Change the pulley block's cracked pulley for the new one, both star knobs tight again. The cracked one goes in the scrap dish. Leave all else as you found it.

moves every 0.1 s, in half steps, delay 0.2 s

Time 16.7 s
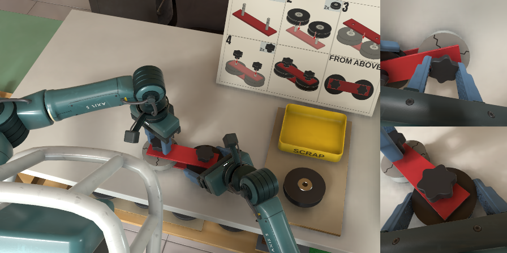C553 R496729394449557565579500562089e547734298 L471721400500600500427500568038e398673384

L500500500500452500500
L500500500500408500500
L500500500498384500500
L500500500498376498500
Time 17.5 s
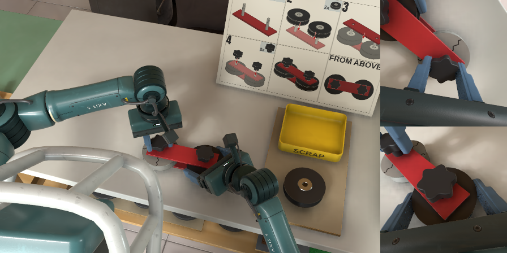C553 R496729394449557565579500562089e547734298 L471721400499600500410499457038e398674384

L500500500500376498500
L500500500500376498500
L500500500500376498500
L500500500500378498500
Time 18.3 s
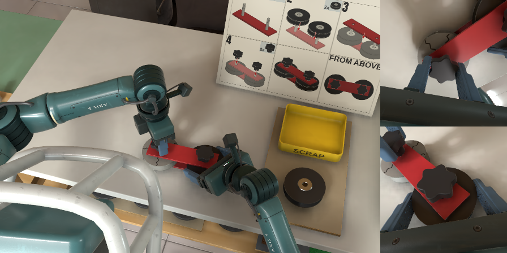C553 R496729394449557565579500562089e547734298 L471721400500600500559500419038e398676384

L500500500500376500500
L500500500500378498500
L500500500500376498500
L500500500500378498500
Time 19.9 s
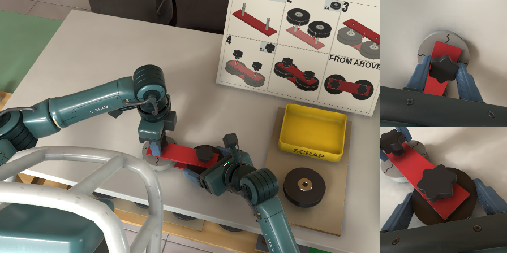C553 R496729394449557565579500562089e547734298 L471721400500600500521500598049e399681384

L500500500500508500500
L500500500500550500500
L500500500502594500500
L500500500502616500500
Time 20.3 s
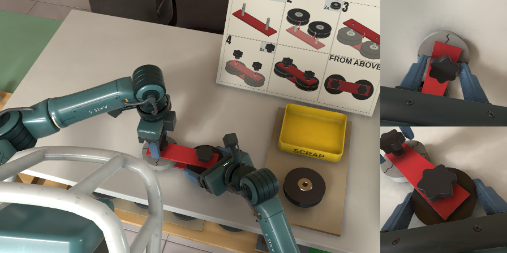C553 R496729394449557565579500562089e547734298 L471721400500600500534500594051e399680384

L502500500502620502500
L500500500500622502500
L500498500500624502500
L500500500500624500500
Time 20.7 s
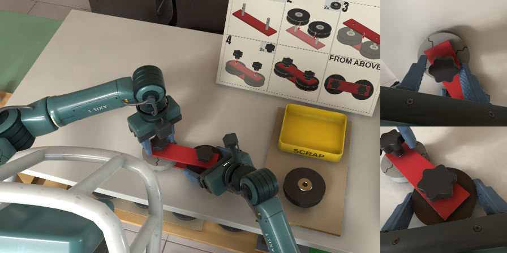C553 R496729394449557565579500562089e547734298 L471721400500600500593500537051e399679384

L500500500500620500500
L500500500500622500500
L500500502502622500500
L500500500502622500500
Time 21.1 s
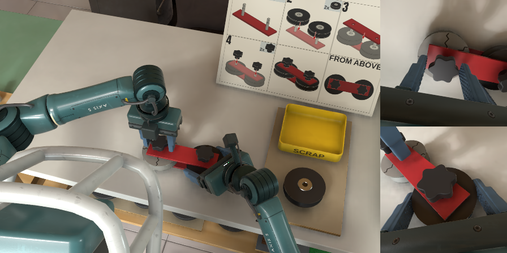C553 R496729394449557565579500562089e547734298 L471721400500600500588500452051e398677384

L500500500500624500500
L500500500500624502500
L500500500502622502500
L500500500502622500500
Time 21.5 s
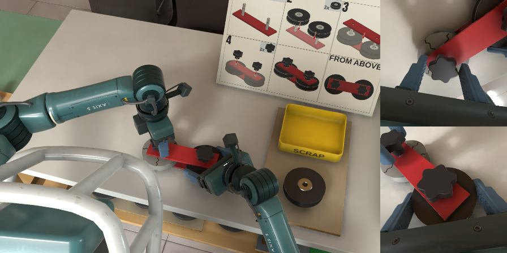C553 R496729394449557565579500562089e547734298 L471721400500600500519500402051e398676384

L500500500500622500500
L500500500500622500500
L500500500500622502500
L500500500500620502500
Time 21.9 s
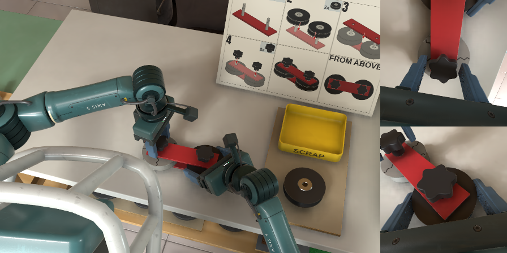C553 R496729394449557565579500562089e547734298 L471721400500600500437500423051e398674384

L500500500500620500500
L500500500500622500500
L500500500502622500500
L502500500502622502500
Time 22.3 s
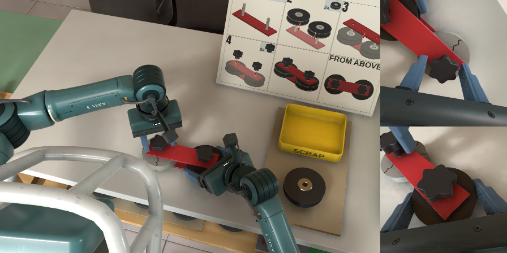C553 R496729394449557565579500562089e547734298 L471721400500600500400500498051e398673384

L500500500500614502483
L500500500500574500500
L500500500500528500500
hold
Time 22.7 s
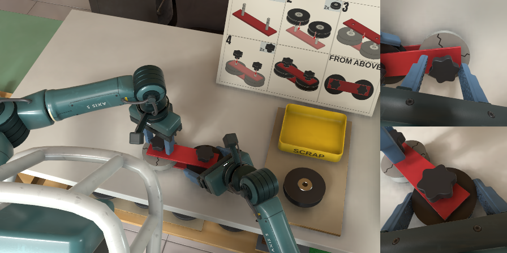C553 R496729394449557565579500562089e547734298 L471721400500600500425500566041e398673384

L500500500
L500500500500500500500
L500500500500492500495
L500500500500452500500
L500500500500406500500
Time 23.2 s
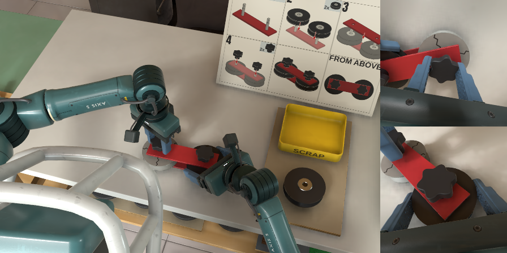C553 R496729394449557565579500562089e547734298 L471721400500600500426500567038e398673384

L500500500500382500500
L500500500500378498500
L500500500500378498500
L500500500498378498500
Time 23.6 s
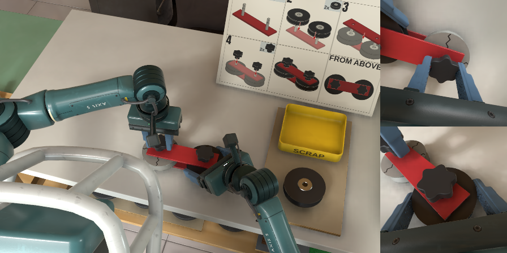C553 R496729394449557565579500562089e547734298 L471721400500600500400500498038e398673384

L500500500500378498500
L500500500500378498500
L500500500500376498500
L500500500500378498500
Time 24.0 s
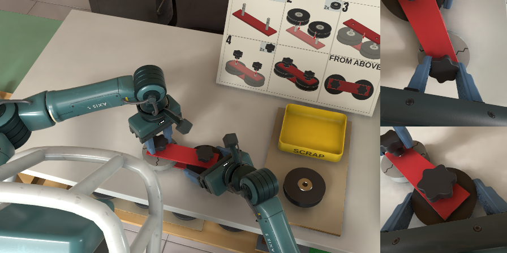C553 R496729394449557565579500562089e547734298 L471721400499600500437500422038e398674384

L500500500500376498500
L500500500500376498500
L500500500500376498500
L500500500500376498500
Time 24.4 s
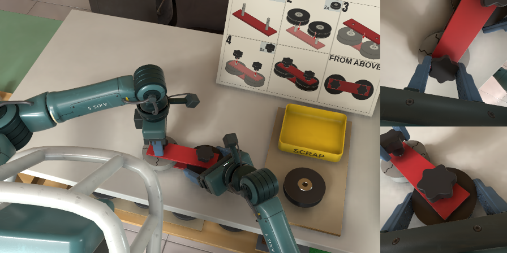C553 R496729394449557565579500562089e547734298 L471721400499600500520500402038e399675384

L500500500500378498500
L500500500500376498500
L500500500500378498500
L500500500500376498500
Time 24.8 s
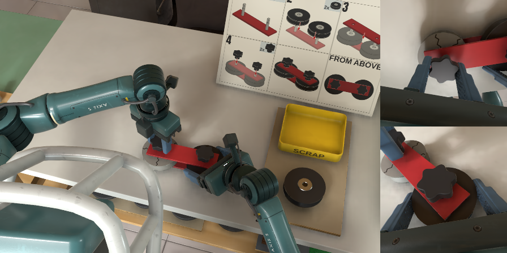C553 R496729394449557565579500562089e547734298 L471720400500600500588500452038e399677384

L500500500500378498500
L500500500500376498500
L500500500500378498500
L500500500500378498500
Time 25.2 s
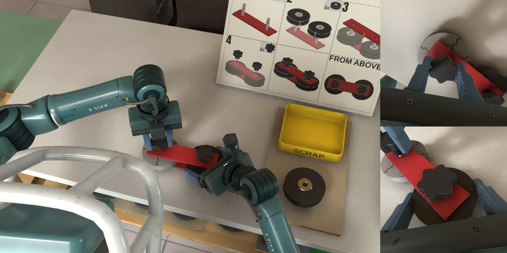C553 R496729394449557565579500562089e547734298 L471720400499600500593501538038e399678384

L500500500500378498500
L500500500500386498500
L500500500500426498500
L500500500500470498500
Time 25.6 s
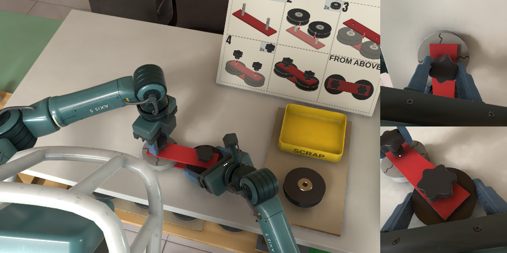C553 R496729394449557565579500562089e547734298 L471720400499600500533501595038e400680384

hold
hold
L500500500502500498513
hold
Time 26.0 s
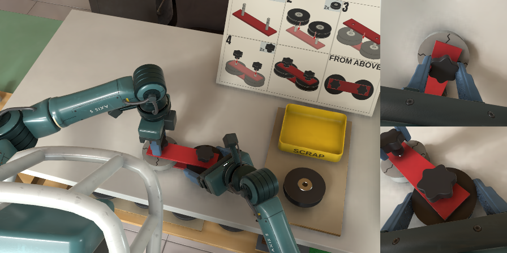C553 R496729394449557565579500562089e547734298 L471720400499600500520501598038e399680384

hold
hold
L500500500500508500500
L500500500500548502500
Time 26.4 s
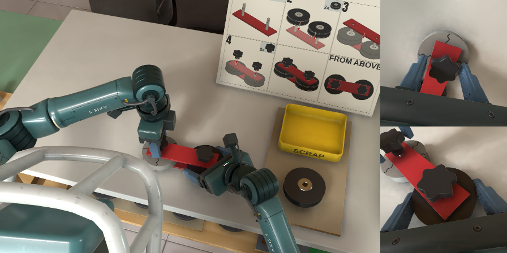C553 R496729394449557565579500562089e547734298 L471720400500600500520500598051e399681384

L500500500500592502500
L502500500500618500500
L500500500500622500500
L500500500500622500500
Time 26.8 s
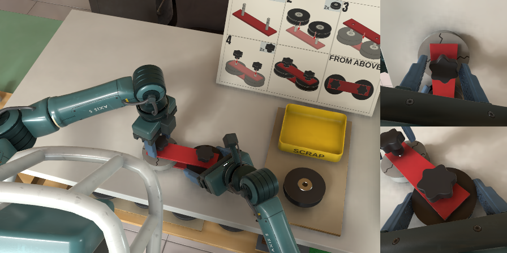C553 R496729394449557565579500562089e547734298 L471720400500600500568500573051e399679384

L500498500502622502500
L500500500502624500500
L500500500500620500500
L500500502500620500500
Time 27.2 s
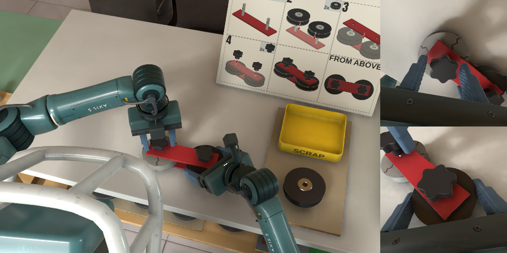C553 R496729394449557565579500562089e547734298 L471720400500600500600500495051e398677384

L500498500502622502500
L500500500502624502500
L500500500500622500500
L500500500500620500500
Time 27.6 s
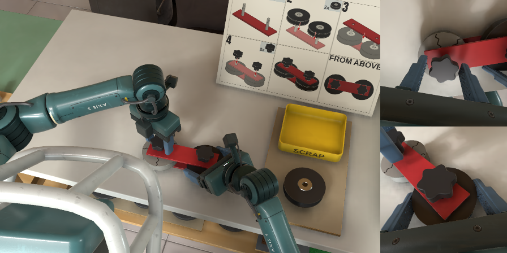C553 R496729394449557565579500562089e547734298 L471720400500600500560501420051e398676384

L500500500500622500500
L500500500500622502500
L500500500500624500500
L500500500502622500500
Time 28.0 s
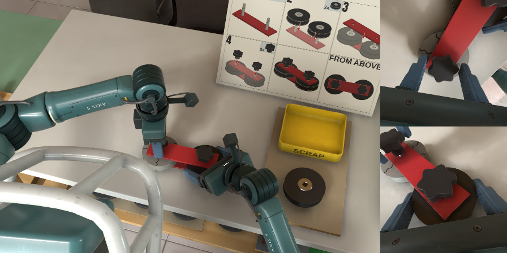C553 R496729394449557565579500562089e547734298 L471720400500600500477500403051e398675384

L500500500502622500500
L500500500500622502500
L500500500500622502500
L500500500500622500500
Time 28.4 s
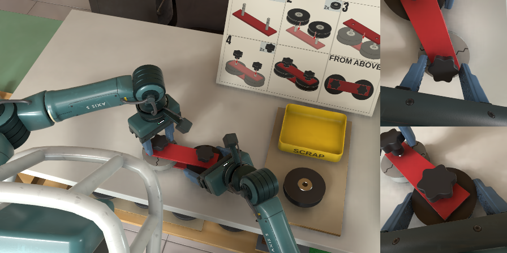C553 R496729394449557565579500562089e547734298 L471720400500600500411500455051e398674384

L500500500500622500500
L500500500502624502500
L500500500502614502483
L500500500500574500500
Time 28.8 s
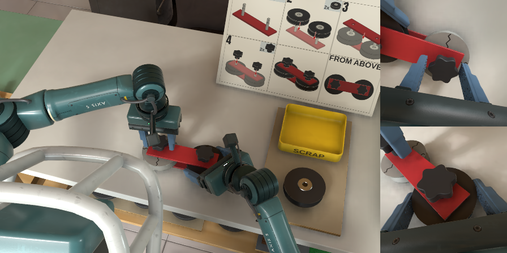C553 R496729394449557565579500562089e547734298 L471720400500600500408500540051e398673384

L500500502500528500500
L500500500500506500500
L500500500500492500500
L500500500500454500495
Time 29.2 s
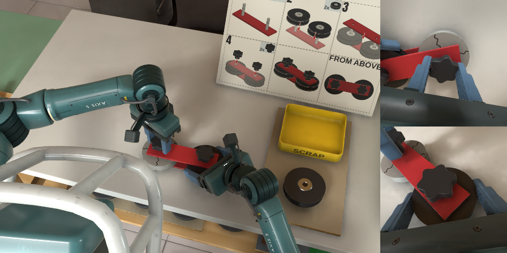C553 R496729394449557565579500562089e547734298 L471720400500600500426500568038e398673384

L500500500500412500500
L500500500500390498500
L500500500498386498500
L500500500498384498500
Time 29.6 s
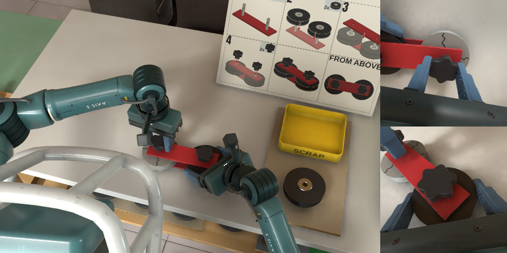C553 R496729394449557565579500562089e547734298 L471720400500600500402500522038e398673384

L500500500500386498500
L500500500500384498500
L500500500500384498500
L500500500500384498500
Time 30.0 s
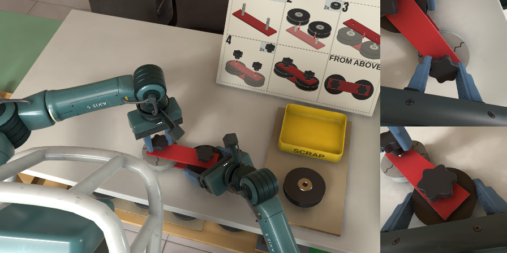C553 R496729394449557565579500562089e547734298 L471720400499600500418499443038e398674384

L500500500500384498500
L500500500500384498500
L498500500500384498500
L498500500500386498500
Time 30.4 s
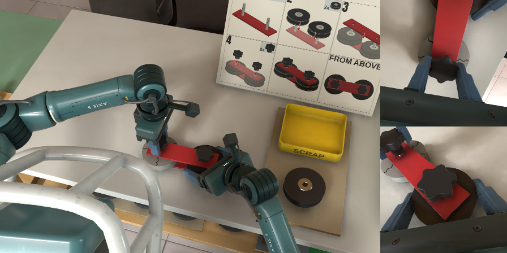C553 R496729394449557565579500562089e547734298 L471720400499600500486500401038e398675384

L498500500500386498500
L498500500500386498500
L500500500500384500500
L500500500498384500500
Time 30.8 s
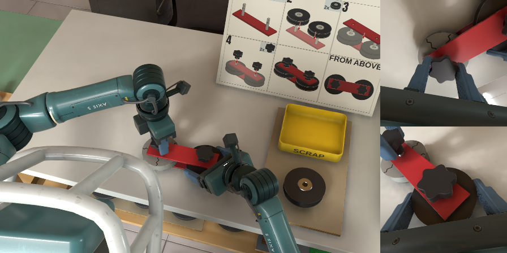C553 R496729394449557565579500562089e547734298 L471720400500600500563500422038e398676384

L500500500500384498500
L500500498500384498500
L500500498500384498500
L500500500498386498500
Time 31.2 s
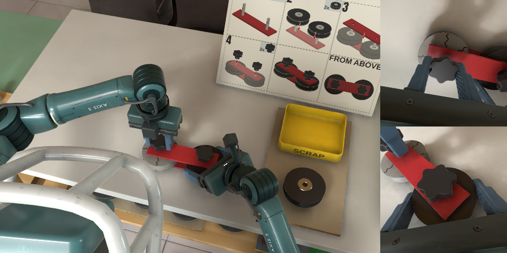C553 R496729394449557565579500562089e547734298 L471720400500600500600500494038e399677384

L500500500498392498500
L500500500500430498500
L500500498500472500500
hold
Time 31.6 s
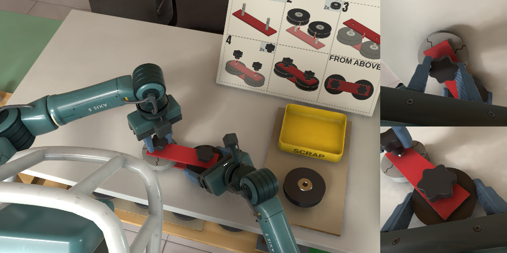C553 R496729394449557565579500562089e547734298 L471720400500600500580500560038e399679384

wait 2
L500496500
L500490500
L500486500
L502490500
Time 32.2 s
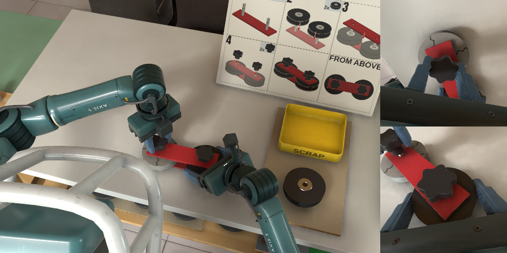C553 R496729394449557565579500562089e547734298 L471719400500600500579500562038e399678384

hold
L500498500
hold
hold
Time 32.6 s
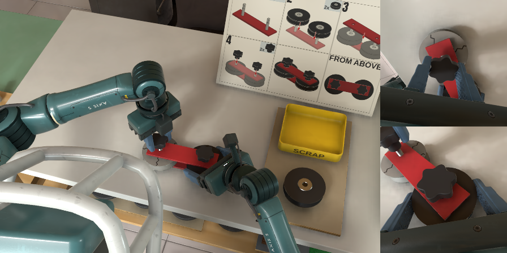C553 R496729394449557565579500562089e547734298 L471718400500600500579500562038e399678384

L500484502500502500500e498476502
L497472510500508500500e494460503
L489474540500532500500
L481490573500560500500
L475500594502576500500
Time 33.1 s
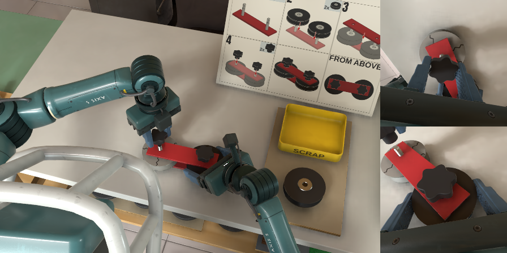C553 R496729394449557565579500562089e547734298 L470714403500600500584500554039e399672384

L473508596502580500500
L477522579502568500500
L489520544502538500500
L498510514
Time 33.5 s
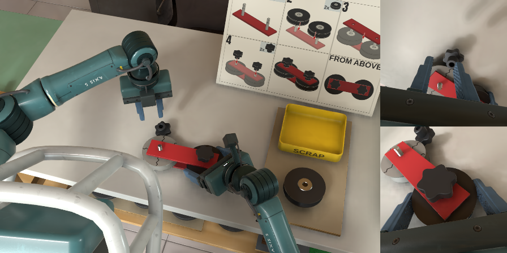C553 R496729394449557565579500561089e547734298 L465715422500600499600500504033e401671385

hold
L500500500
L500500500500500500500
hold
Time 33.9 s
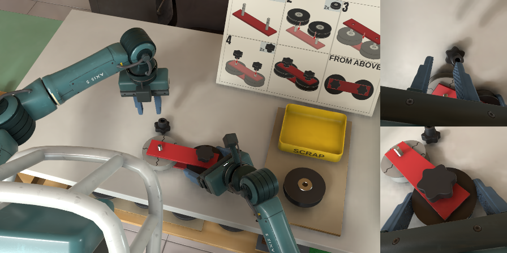C553 R496729394449557565579500562089e547734298 L465717424500600500600500499033e401671385

hold
L502502500493524491510
L504504500488552481500
L506508499486576469500
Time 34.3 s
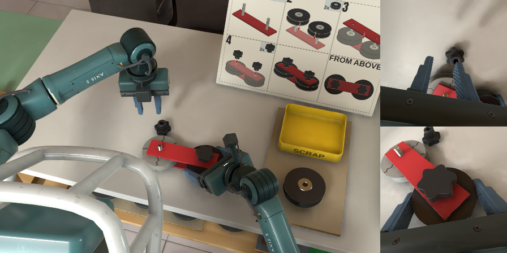C553 R496729394449557565579500562089e547734298 L465717423502600498600498493038e401671384

L508508499487590459500
L508508499492596451500
L506506499498596446500
L506506499503594441500
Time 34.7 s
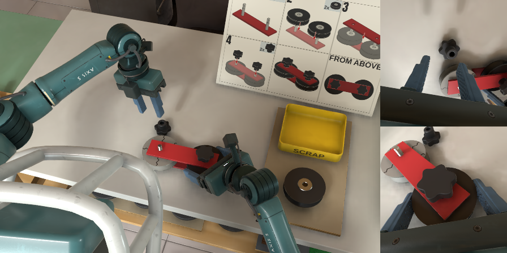C553 R496729394449557565579500562089e547734298 L466718423524595481574470440043e398676384

L508504499509590437500
L508504499514586432500
L506504499520582429500
L506504499525576424500
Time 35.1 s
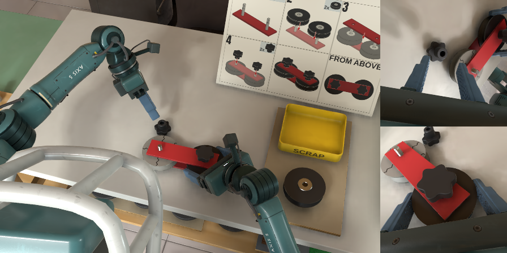C553 R496729394449557565579500562089e547734298 L468719423546580462505455411043e399682383

L506502499529570422500
L506502501528556430500
L504500502523540443500
L502500500514522466500
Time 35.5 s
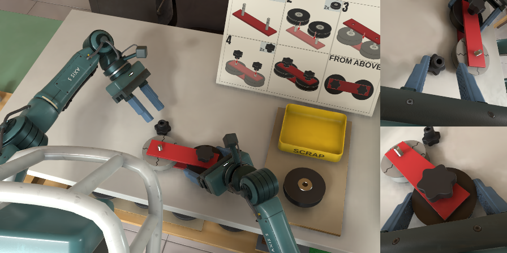C553 R496729394449557565579500562089e547734298 L469719423562559448444486418043e405686383

hold
L500500500
hold
L500502500500500502492
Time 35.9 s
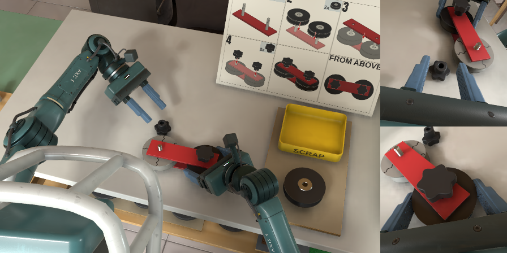C553 R496729394449557565579500562089e547734298 L469719423565553446436500423043e408686382

L505510495
L513522492
L515532490
L517534488
L511528491500498500500
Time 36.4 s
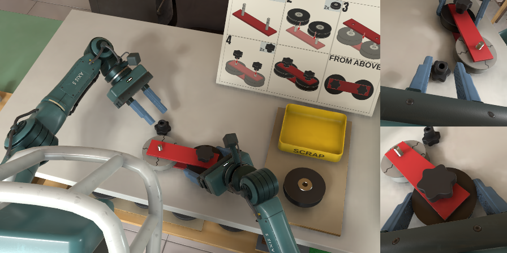C553 R496729394449557565579500562089e547734298 L471723422565553445436500424035e409688382

L507520495
L502510500
hold
hold
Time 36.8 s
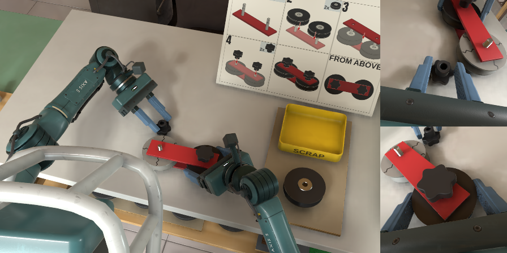C553 R496729394449557565579500562089e547734298 L473728420565553446436500423035e408691381

L500500500500500500478
hold
hold
hold
hold
